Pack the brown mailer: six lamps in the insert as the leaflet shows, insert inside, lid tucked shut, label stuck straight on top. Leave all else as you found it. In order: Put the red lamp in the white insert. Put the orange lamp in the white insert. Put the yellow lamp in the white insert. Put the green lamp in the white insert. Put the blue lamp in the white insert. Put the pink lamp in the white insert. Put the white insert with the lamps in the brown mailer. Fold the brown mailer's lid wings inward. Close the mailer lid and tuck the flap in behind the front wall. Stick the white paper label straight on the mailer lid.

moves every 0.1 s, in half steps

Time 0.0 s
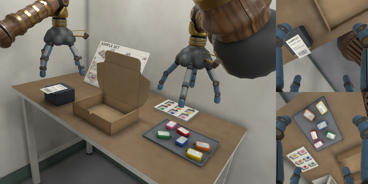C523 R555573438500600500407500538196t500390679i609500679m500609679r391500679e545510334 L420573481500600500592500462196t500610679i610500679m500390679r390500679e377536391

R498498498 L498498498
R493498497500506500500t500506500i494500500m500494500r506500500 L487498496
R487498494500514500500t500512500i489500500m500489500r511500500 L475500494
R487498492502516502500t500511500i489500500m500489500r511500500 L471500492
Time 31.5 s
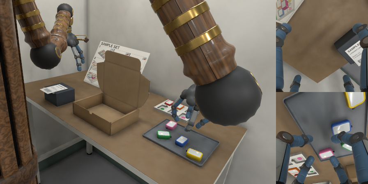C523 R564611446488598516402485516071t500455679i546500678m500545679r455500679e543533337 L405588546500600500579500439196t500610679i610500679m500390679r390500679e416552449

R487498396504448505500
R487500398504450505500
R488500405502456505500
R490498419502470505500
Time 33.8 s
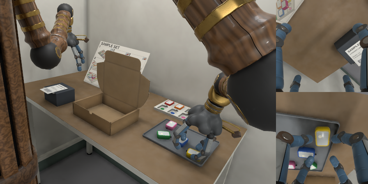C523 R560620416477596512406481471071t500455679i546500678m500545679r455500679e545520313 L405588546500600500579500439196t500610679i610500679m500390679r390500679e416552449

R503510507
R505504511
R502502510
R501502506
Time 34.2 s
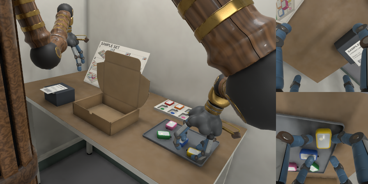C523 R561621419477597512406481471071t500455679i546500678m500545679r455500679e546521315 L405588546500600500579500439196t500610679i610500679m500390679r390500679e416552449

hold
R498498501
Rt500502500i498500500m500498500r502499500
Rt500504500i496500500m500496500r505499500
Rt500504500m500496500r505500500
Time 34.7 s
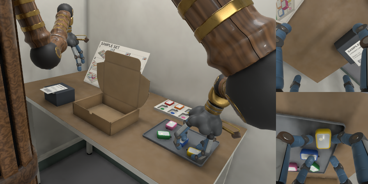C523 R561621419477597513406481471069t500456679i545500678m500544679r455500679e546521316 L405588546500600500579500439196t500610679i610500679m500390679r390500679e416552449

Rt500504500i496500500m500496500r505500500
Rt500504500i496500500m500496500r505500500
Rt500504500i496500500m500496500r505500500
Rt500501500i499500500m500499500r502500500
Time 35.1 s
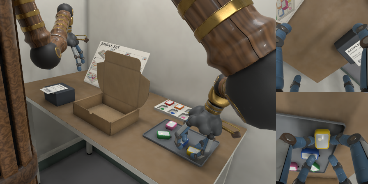C523 R561621419477596513406482471058t500461679i540501679m500539679r461500679e546521316 L405588546500600500579500439196t500610679i610500679m500390679r390500679e416552449

Rt500503499i495499498m500495498r505500498
Rt500506497i490499496m500492496r509499496
Rt500507497i489499496m500490496r511499496 L497500499
R497496499
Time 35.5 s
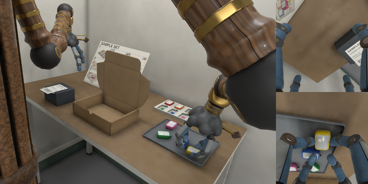C523 R561621419477597513406482471050t500463678i537502677m500533676r467500676e546521316 L405588546500600500579500439196t500610679i610500679m500390679r390500679e416552449

R497484499t500506498i492496498m500496499
R497472499t500507498i493494498m500497500r503500499
R497466499
R498468501
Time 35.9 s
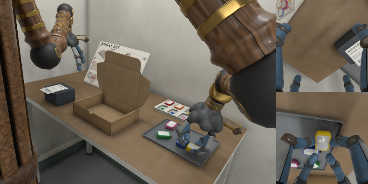C523 R561617419477597513406482471043t500465678i535504677m500527675r473500675e547519314 L405588546500600500579500439196t500610679i610500679m500390679r390500679e416552449

R498480501
Rt500504499i494493498m500502501r498500501
Rt500503499i495493498m500504501r497500502
Rt500502499i496493499m500505502r496500502
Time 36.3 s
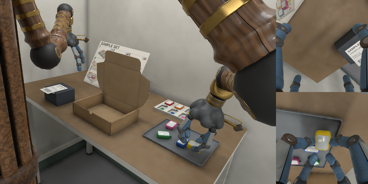C523 R561614419477597513406482471045t500464678i536503678m500528675r472500675e547518314 L405588546500600500579500439196t500610679i610500679m500390679r390500679e416552449

R498498501t500502499i498494500m500505502r495500502
R502494514499504498500t500502499i499495499
R505488531497512499500t500504498i496496498m500501500r498500500
R510484557495528498500t500505498i494496497m500499499r501500499e503526547
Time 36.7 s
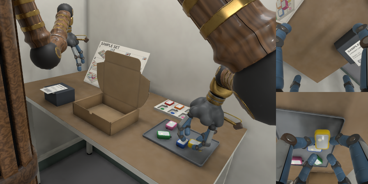C523 R562613422478597513405482476050t500463678i538501678m500532677r468500677e548519316 L405588546500600500579500439196t500610679i610500679m500390679r390500679e416552449

R518482580494542496500t500506498i490496497m500496498r505500498
R519484592493550494500t500507498i489496496m500495498r505500498
R522488598493556494500i489496496m500495498r505500498
R520492598495558494500t500507497r503500499
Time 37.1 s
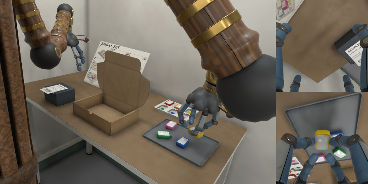C523 R567610442485598514402483513044t500464678i536502678m500528675r473500675e549527332 L405588546500600500579500439196t500610679i610500679m500390679r390500679e416552449

R522496598497560493500t500506498i492494497m500499500r500500501
R522498598499560492500t500504498i494494498m500503501r497500501
R520498598501560493500t500503499i495494499m500504502r496500502
R520498598502560495500t500502499i497495499m500505502r495500502
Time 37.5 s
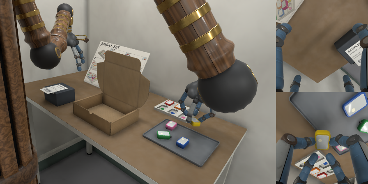C523 R572610461494599515414487550045t500464678i537502678m500528675r472500675e547534352 L405588546500600500579500439196t500610679i610500679m500390679r390500679e416552449

R522498598504560494500
R523500599506560493500
R522502598506560493500t500504498i495496498
R520504594508556494500t500505498i493496497m500498499r502500499
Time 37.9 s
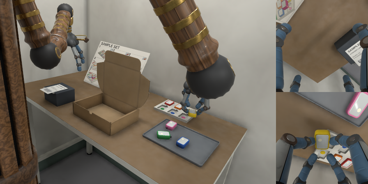C523 R578611485505598517450488586049t500463678i538501679m500532676r468500677e546535373 L405588546500600500579500439196t500610679i610500679m500390679r390500679e416552449

R521506591508550494500t500506498i491496497m500497499r504500499
R518508580508538494500t500507498i489495496m500495498r505500498
R514510566506524495500r505500498e507478565
R511508545505512496500t500506498i491495497m500498500r502500499
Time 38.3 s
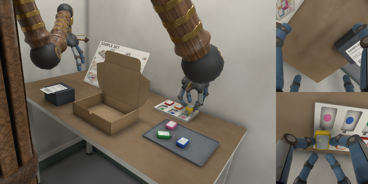C523 R582613503513598518477485596044t500464678i537502678m500528675r473500675e546531390 L405588546500600500579500439196t500610679i610500679m500390679r390500679e416552449

R507502525504504498500t500504498i494495498m500502501r498500501
R504498509t500502499i496495499m500505502r495500502
R501498502t500501499i498495499m500506502r494500502
Rt500501500i499496500m500505502r494500502
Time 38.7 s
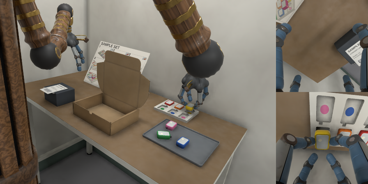C523 R583614507513597519479484596049t500463678i537501679m500531676r469500676e547530393 L405588546500600500579500439196t500610679i610500679m500390679r390500679e416552449

Ri497497499r497500501
Rt500505498i492497497m500497499r503500499
Rt500507497i491497496m500495498r505500498
R499498498i491497497
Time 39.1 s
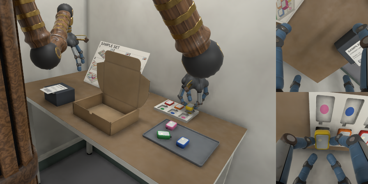C523 R583614507514597519478484596048t500464678i537501678m500531677r469500676e547530393 L405588546500600500579500439196t500610679i610500679m500390679r390500679e416552449

R500498496t500505498
Ri493495498
R499498498
hold
Rt500504499i494495498m500501501r499500501
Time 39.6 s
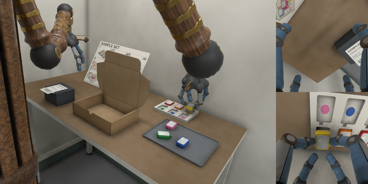C523 R584614507514597519478484596046t500464678i537502678m500529676r471500676e547530393 L405588546500600500579500439196t500610679i610500679m500390679r390500679e416552449

R499500498500502500500
R499504498i495495498
R498508501501504497500t500503499i496495499m500502501r498500501
R500512500501506497500i497496499m500503501r497500501
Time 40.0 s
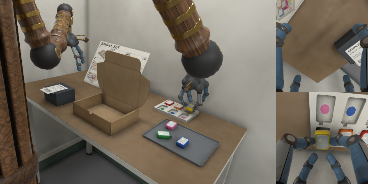C523 R584615507515597519480484597047t500464678i537502678m500530677r470500677e546530393 L405588546500600500579500439196t500610679i610500679m500390679r390500679e416552449

R500512500502506499500t500502499i498496499m500504501r496500501
R500508500502504499500t500501500i498497500
R498506501i498498500m500503501r497500501
R499504498t500503499i496498499m500501500r500501500
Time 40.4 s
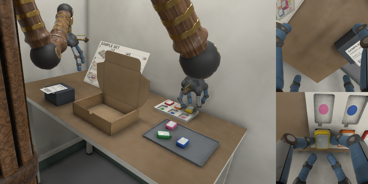C523 R584618507516597520483483597052t500463679i539501679m500534678r466500678e545531394 L405588546500600500579500439196t500610679i610500679m500390679r390500679e416552449

R499504498m500499500r501500500
R499506498t500502499m500499500r501500500
R499506498i497498498m500501500r499500500
R499504498i498497499
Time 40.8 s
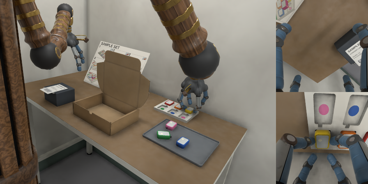C523 R584620507516597520483483597051t500463679i538502679m500534678r467500678e545531395 L405588546500600500579500439196t500610679i610500679m500390679r390500679e416552449

hold
Rt500503499i495497499m500498499r502500499
R497500499t500506498i491496497m500494498r506500498
Rt500507498i490496497m500493498r507500498
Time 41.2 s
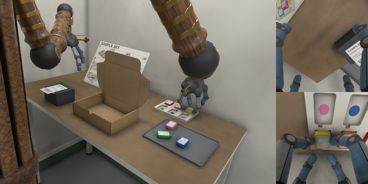C523 R584620507516597520483483597050t500464678i537502679m500533677r468500677e545531395 L405588546500600500579500439196t500610679i610500679m500390679r390500679e416552449

hold
Rt500503499i496498499m500499500r500500499
R500498500t500499500i501499500m500504501r496500501
R501498502i500499500
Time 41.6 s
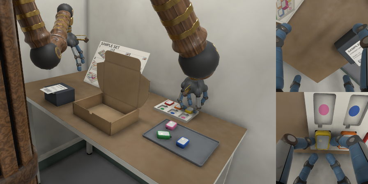C523 R584620507516597519483483597046t500464678i537503679m500529676r471500676e545531395 L405588546500600500579500439196t500610679i610500679m500390679r390500679e416552449

R502498504t500498500i501499500m500504501r496500501
R501498502t500499500i500499500r498500501
R503496501t500499500i501499500m500502500r498500500
R503496501t500495500i505499500m500506500r495500500
